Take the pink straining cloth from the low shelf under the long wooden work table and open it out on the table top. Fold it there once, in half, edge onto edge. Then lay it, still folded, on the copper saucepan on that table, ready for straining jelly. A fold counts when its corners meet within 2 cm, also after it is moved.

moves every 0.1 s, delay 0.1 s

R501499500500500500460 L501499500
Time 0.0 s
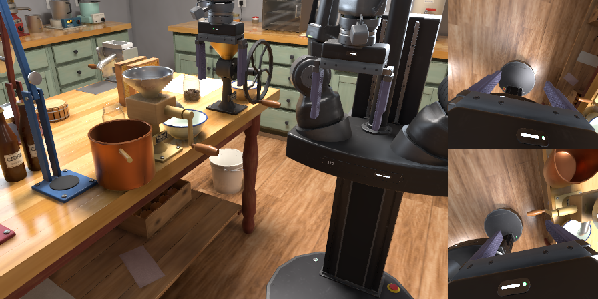C526 R499572496500600500414500551110e578497525 L561571423500600500414500551110e639497455

R501500504500500500460
R502502509500500501460
R503504519501499501500 L501500501
R504506531501498502500
R504509540501498502460
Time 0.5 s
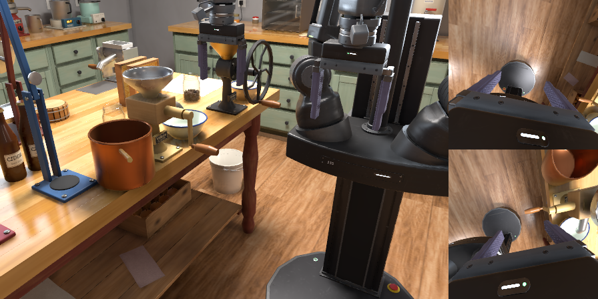C526 R500574504499600500413499550094e582498526 L561571423500600500414500551110e639497455

R504510545502498503460e517505501
R505511547502498503460e517505499
R505511548503498503460
R503513548503498503500
R501516548503498503500
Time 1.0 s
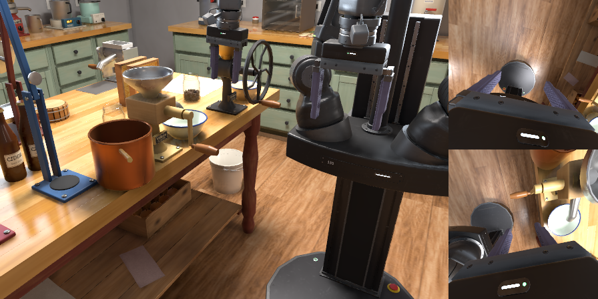C526 R502580529493600503412493546049e590500527 L561571423500600500414500551110e639497455

R497520545503498504500
R491525541504496507500
R485530536505495509500
R481534530505495510500e488496502
R479537524505495510500e481494502
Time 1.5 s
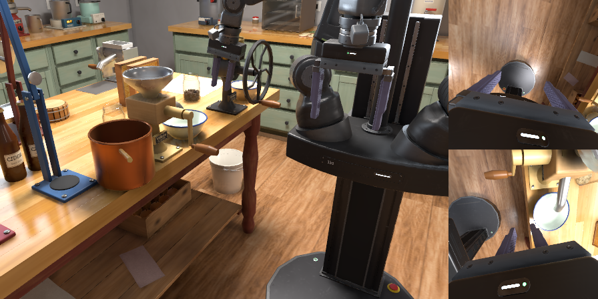C526 R496596550480598508410479539036e587499530 L561571424500600500414500551110e639497455

R479539520504496509500e473494505
R481539514503497506500
R485538509
R490530505501500502500
R494519502
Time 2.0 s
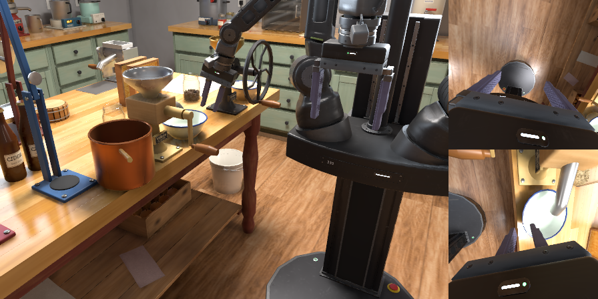C526 R487617558471595511411470533036e570497534 L561571424500600500414500551110e639497455

R497510501
hold
hold
R501499499
hold
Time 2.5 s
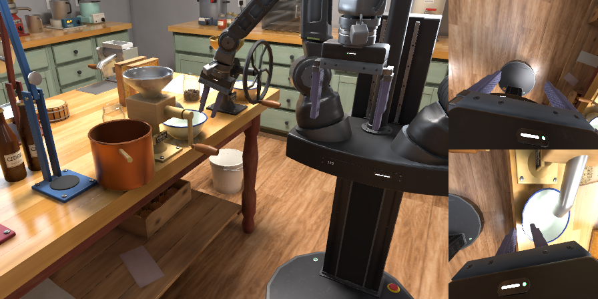C526 R486619558471595511411469533036e566497534 L561571424500600500414500551110e639497455

R500501500
R499505501
R497510501
R496515501
R495517502
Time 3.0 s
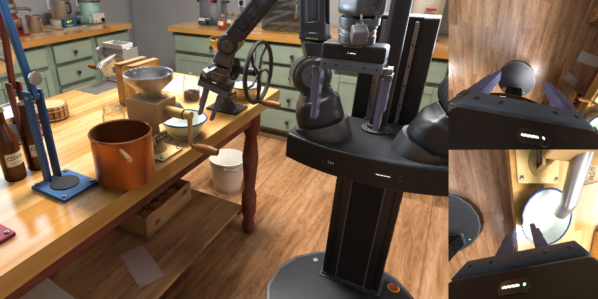C526 R485623558471595511411469533036e561497535 L561571424500600500414500551110e639497455

R495517503
R496514502
R498510501
R499506501
hold
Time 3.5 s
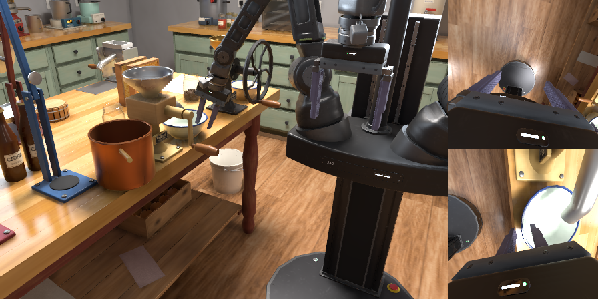C526 R483630559471595511411469534036e551498536 L561571424500600500414500551110e639497455

hold
hold
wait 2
R502498499
hold
hold
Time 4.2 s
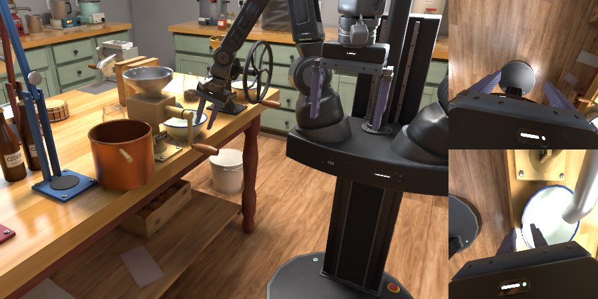C526 R483630559471595511411469533036e552498536 L561571424500600500414500551110e639497455

hold
R501499500500500500464
hold
hold
hold
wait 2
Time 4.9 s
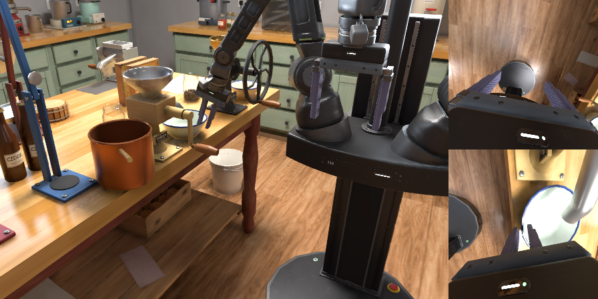C526 R483630559471595511411469533013e552498536 L561571424500600500414500551110e639497455

hold
hold
hold
hold
R500498503499501498500
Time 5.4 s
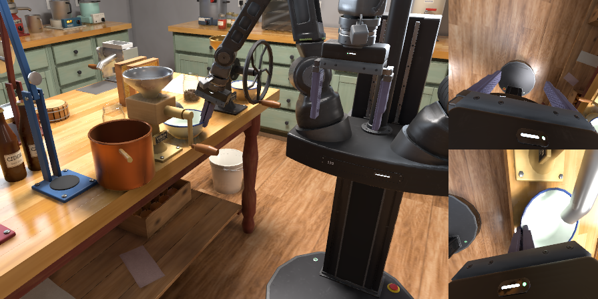C526 R483630559470595511411468533003e552498536 L561571423500600500414500551110e639497455

R496496508
R487497518499501498500
R479499527
R474500530
R470500530
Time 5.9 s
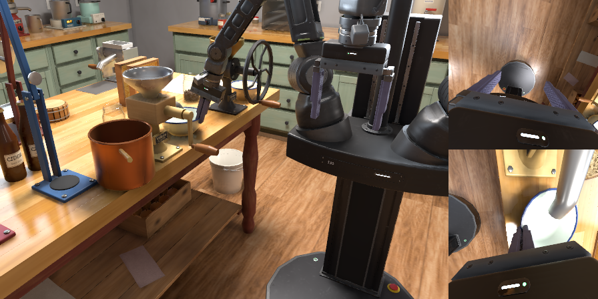C526 R476629568472595510411470534003e544500539 L561571423500600500414500551110e639497455

R468500528
R466500525
R464500523
R464501523
R463501521
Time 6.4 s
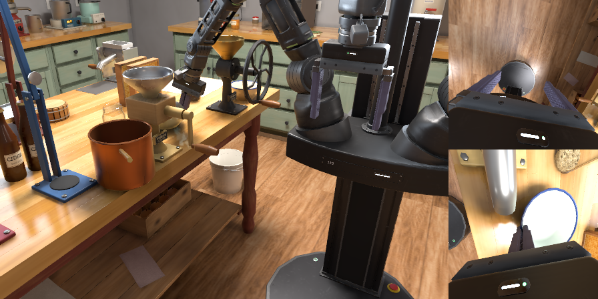C526 R457629583472595511411470534003e521509532 L561571423500600500414500551110e640497455

R463501519
R462501517
R462500516
R461500514
R462500513
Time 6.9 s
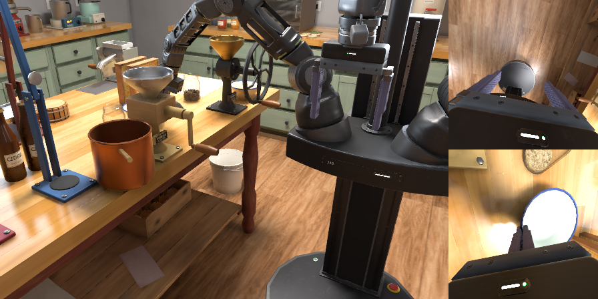C526 R433629594472595511411470534003e505525532 L561571423500600500414500551110e640497455

R466500511
R472501509
R483503506
R493505503
R499504501
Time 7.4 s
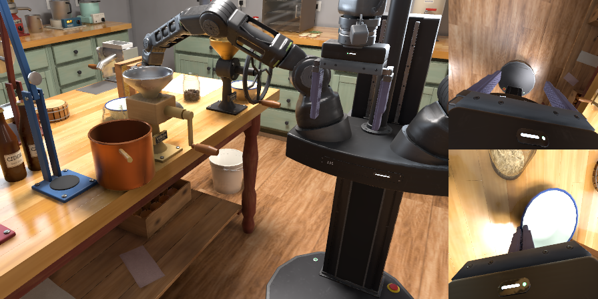C526 R420629598471595511411469534003e498536536 L561571423500600500414500551110e640497455

hold
hold
R501499500500500500500
hold
hold
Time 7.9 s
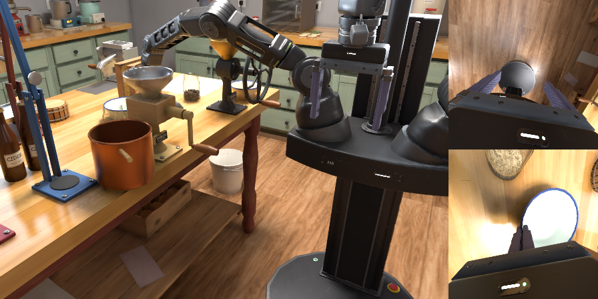C526 R419629598470595512411468533003e498536536 L561571423500600500414500551110e639497455

hold
R502500500499500499527
hold
hold
hold
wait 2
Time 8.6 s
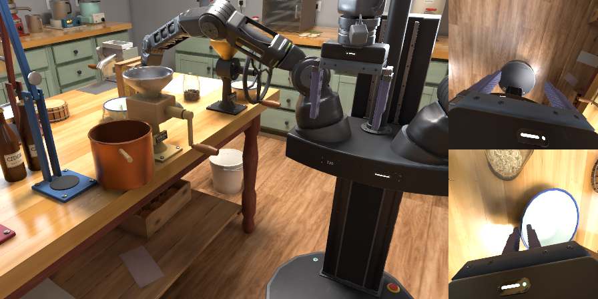C526 R419630598471595511411469533028e498536536 L561571424500600500414500551110e640497455

hold
R503496499
R506492498499501499512
R511482497
R517472495499500499500
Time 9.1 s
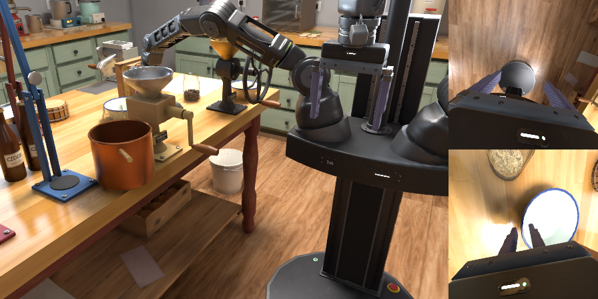C526 R421628597472595511411470534030e500533535 L561571423500600500414500551110e640497455

R530476491498502497500
R543487489497504496500
R549495488497505495500
R552498488497506494500
R552500487497506494500e524477495
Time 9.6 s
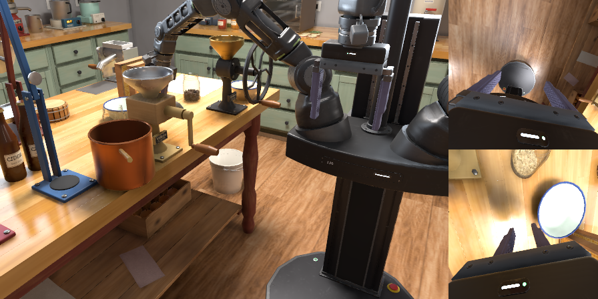C526 R441619592478597508412476541042e512517532 L561571423500600500414500551110e640497455

R551500485496506495500e526478497
R549499480496506494500e531477502
R547498476497506494500
R543499471497505495500
R540500465497505495500
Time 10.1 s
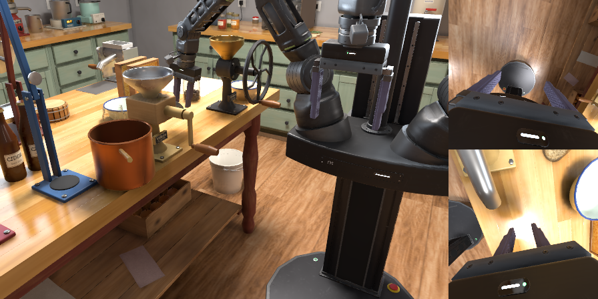C526 R469619579488599504416488552042e533504535 L561571423500600500414500551110e639497455

R535499461498505495500
R530498459499504496500
R528497457499504497500
R528498456499504497500
R528498456498504496500
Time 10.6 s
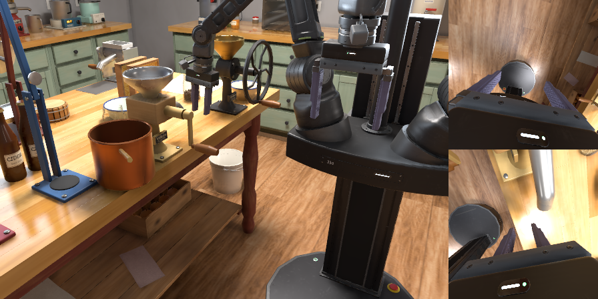C526 R485619557495600502420494559042e556500544 L561571424500600500414500551110e639497455

R527498456498504496500
R525499458498504496500
R523499462498504497500
R518499471498503498500
R512499482499502498500
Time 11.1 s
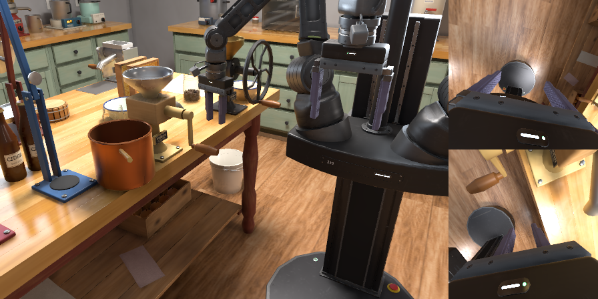C526 R497618537500600500424500564042e565499544 L561571423500600500414500551110e639497455

R506499490
hold
R502499499499500500500
hold
R501500500
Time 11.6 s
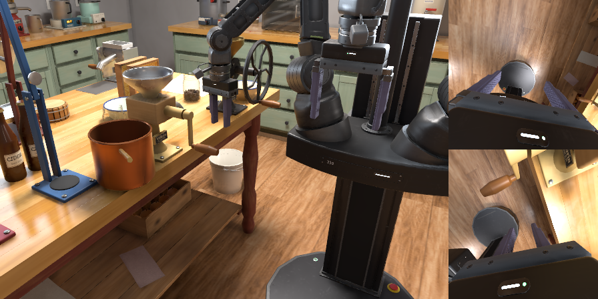C526 R499618533501600499424501566042e565499544 L561571424500600500414500551110e639497455

R500501500 L501501499
R500504500e500505499 L501504499e500505500
R501508500e501510499 L501509500e500510500
R501513500e501514500 L501513500e500514500
R501516500e501517500 L501516500e500517500
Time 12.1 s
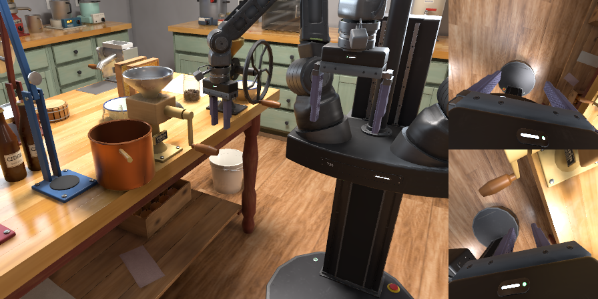C526 R499621533501600499424502565042e565503544 L561574423500600500414500551110e639500455

R501520500e500520500 L501520500e500520500
R501523500e498521499 L501524500e500521500
R501525500e496520499 L501526500e500521500
R501522500e498520500 L501523500e500520500
R501520500e500520500 L501519500e500520500
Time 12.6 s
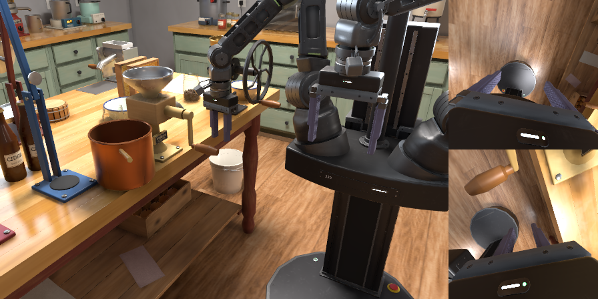C526 R499635533501600499424502565042e564514543 L561588423500600500414500551110e639511455

R501519500e501520500 L501519500e501520500
R501519500e500520500 L501520500e501520500
R501518500e501520500 L501519500e500520500
R501519500e500520500 L501519500e500520500
R500519500e500520500 L501519500e500520500
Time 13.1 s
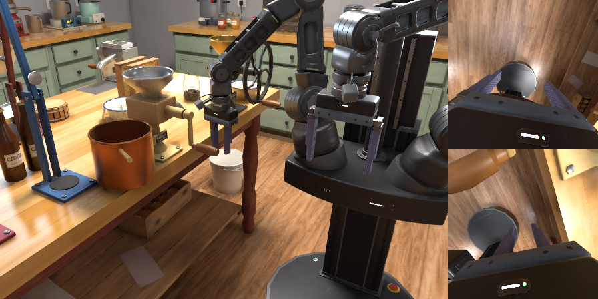C526 R499645533501600499424502565042e564525543 L561598423500600500414500551110e639523455

R500519500e500520500 L501519500e500520500
R501520500e500520500 L501520500e500520500
R501519500e500520500 L501519500e500520500
R501518500e501520500 L501519499e500520500
R501519500e500520500 L501520499e500520500
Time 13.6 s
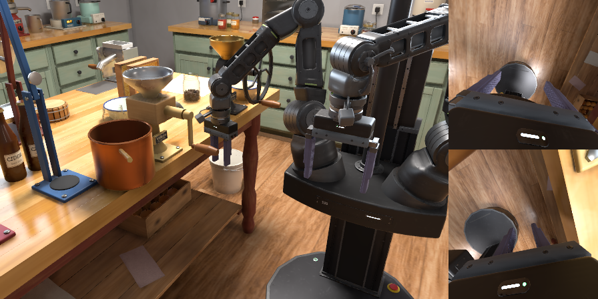C526 R499657534501600499424502565042e564536543 L561610423500600500414500551110e639534455

R501520500e500520500 L501520500e500520500
R501520500e500520500 L501520500e500520500
R501519500e501520500 L501519500e500520500
R501519500e500520500 L501519500e500520500
R500519500e500520500 L501519500e500520500
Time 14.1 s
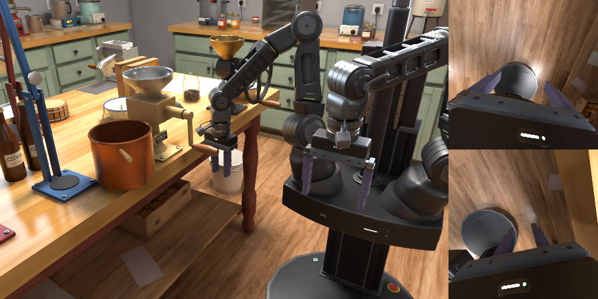C526 R499667534501600499424502565042e564547543 L561620423500600500414500551110e639545455

R500519500e500520500 L501519500e500520500
R501518500e501520500 L501519500e500520500
R501518500e501520500 L501519500e500520500
R501520500e500520500 L501520500e500520500
R501520500e500520500 L501520500e500520500
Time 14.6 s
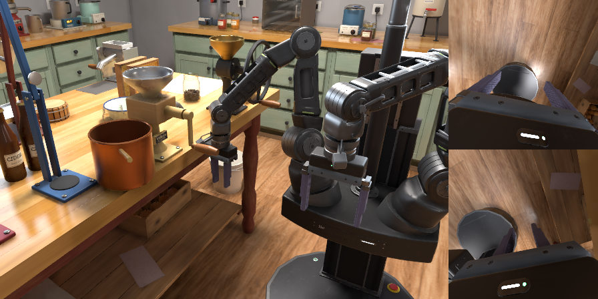C526 R499679534501600499424502565042e564558543 L561632423500600500414500551110e639556455

R501519500e500520500 L501519500e500520500
R500517500e501520501 L501518500e500520500
R500515500e503520501 L501515500e500520500
R501511500e505518501 L501511500e500518500
R501507499e503512501 L501507500e500511500
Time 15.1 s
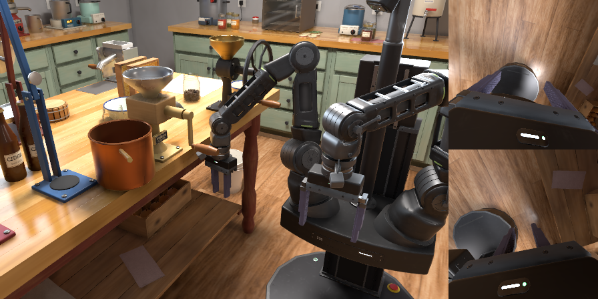C526 R499688534501600499424502565042e565569544 L561641424500600500414500551110e639566455

hold
L500501499
hold
L501501500
hold
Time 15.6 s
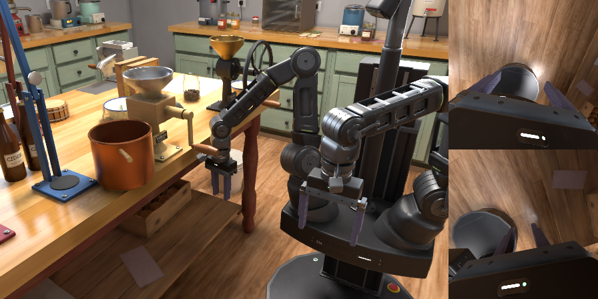C526 R499689533501600499424502565042e565570544 L561642423500600500414500551110e639567455

hold
R501502500 L501502500
R501506500e500506500 L501505500e500506500
R500510500e501512500 L501510500e500512500
R500513500e501516500 L501514500e500516500
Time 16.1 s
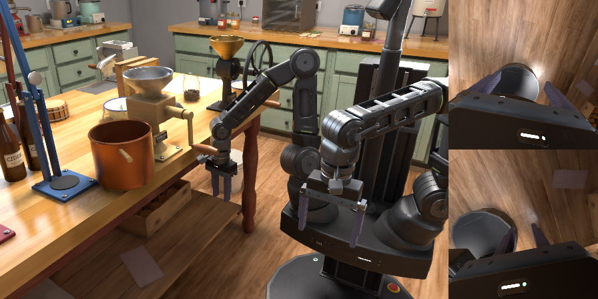C526 R499693533501600499424502565042e565573544 L561646424500600500414500551110e639570455

R500516500e501518500 L501517499e500518500
R501521500e499520500 L501521499e500520500
R501525500e497520499 L500525500e500521500
R501525500e496520499 L500525500e500521500
R500522500e498520499 L501523500e500520500
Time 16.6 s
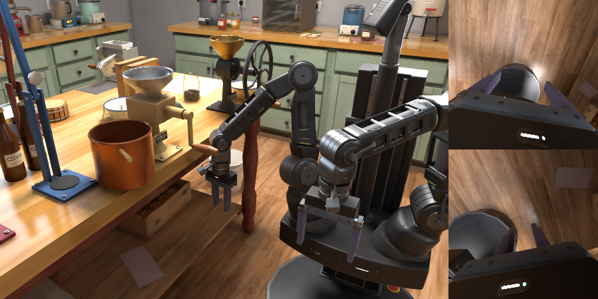C526 R499704534501600499424502565042e564583543 L561657423500600500414500551110e639581455

R500520500e499520500 L501521500e500520500
R501518500e501520501 L501519500e500520500
R501519500e501520500 L501519500e500520500
R501520500e500520500 L501520500e500520500
R500519500e500520500 L500519500e500520500
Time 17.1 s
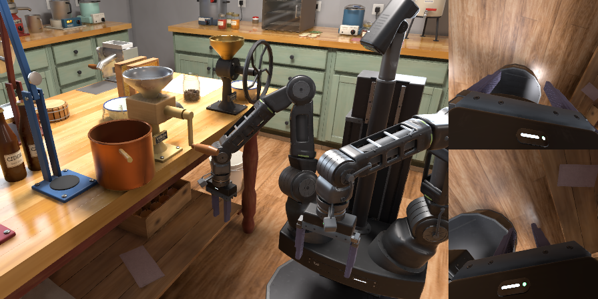C526 R499716534501600499424502565042e564594543 L561669423500600500414500551110e639592455

R500518500e501520500 L500518500e500520500
R501519500e500520500 L501520500e500520500
R501519500e500520500 L501520500e500520500
R500519500e500520500 L501519500e500520500
R500520500e500520500 L501520500e500520500
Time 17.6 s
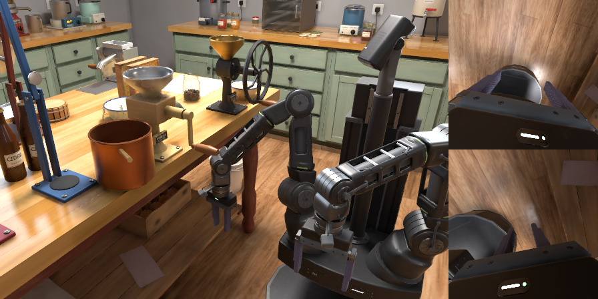C526 R499726534501600499424502565042e564605543 L561679423500600500414500551110e639603455

R501520500e500520500 L501520500e500520500
R501518500e501520500 L500519500e500520500
R500519500e500520500 L500519500e500520500
R500520500e499520500 L501520500e500520500
R501519500e501520500 L501519500e500520500
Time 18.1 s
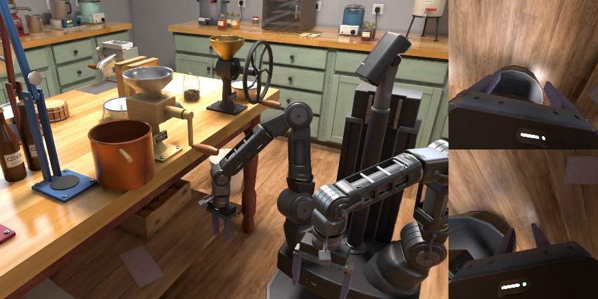C526 R499738534501600499424502565042e564617543 L561691423500600500414500551110e639614455

R501518500e501520500 L501518500e500520500
R501519500e501520500 L501519500e500520500
R500520500e500520500 L500520500e500520500
R500520500e500520500 L500520499e500520500
R500520500e500520500 L501520499e500520500
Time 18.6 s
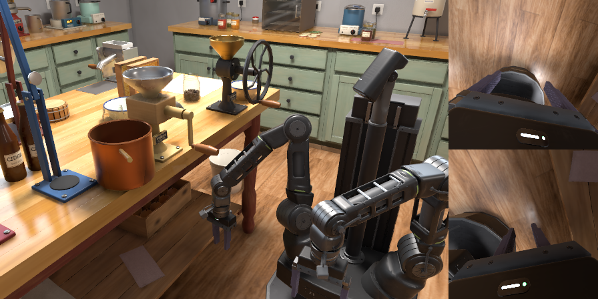C526 R499749534501600499424502565042e564628543 L561701423500600500414500551110e639625455

R501519500e501520500 L501520500e500520500
R501519500e501520500 L501520500e500520500
R500517500e502520501 L500518500e500520500
R500514500e504521501 L500514500e501520500
R500510500e504517501 L501510500e501516500
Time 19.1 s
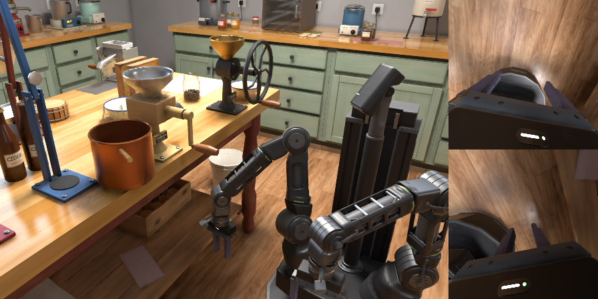C526 R499759534501600499424502565042e565639544 L561712423500600500414500551110e639636455

R500506500e502509500 L501506500e501509500
hold
hold
R497504499
R492510499500501500500
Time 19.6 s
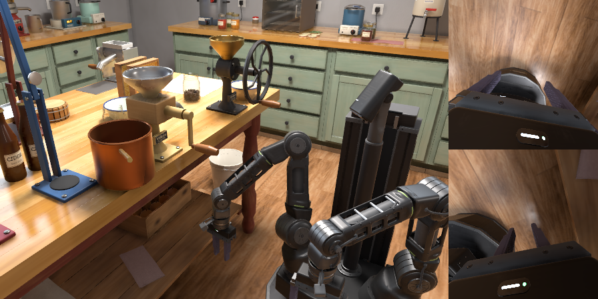C526 R498761533501600499424502566042e564641543 L561713423500600500414500551110e639638455

R483519498500503500500
R476527497501504501500
R470533496501504501500
R466534497500504501500
R463532500500504501500
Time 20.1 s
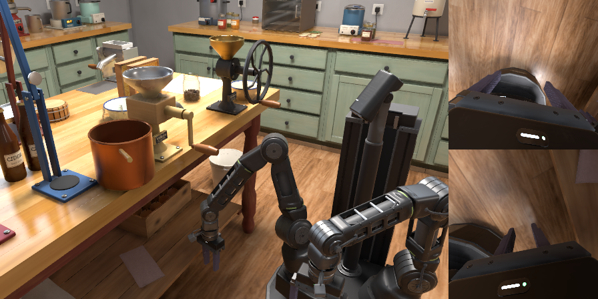C526 R485776532501600500429501570042e538643535 L561713423500600500414500551110e640638455

R460529503501505502500
R456524506501504502500
R454519509500503501500
R453515512500503501500
R453512514500503502500
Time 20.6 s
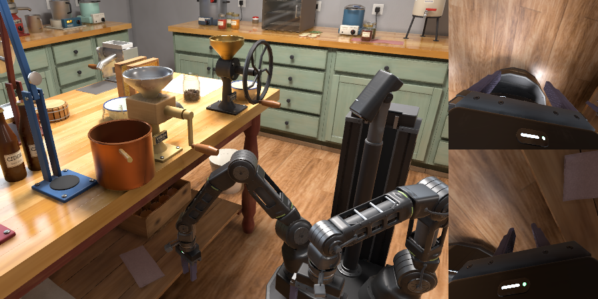C526 R461789536501600501434500575042e514656524 L561713423500600500414500551110e640638455

R453509515500503502500
R453508515500503501500
R453508515500503501500
R453508515501503501500
R457508515501502501500
